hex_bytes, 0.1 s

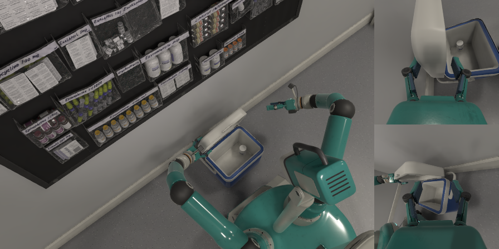R 277 1526 857, -90 40 15, 41 70 59, 67. L -79 1557 663, 57 49 66, 54 38 -75, 69. Camera 1893, -10 89 45, 99 11 0

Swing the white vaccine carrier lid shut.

7B58C88EA7F98018AE6758328957F58108348D748D
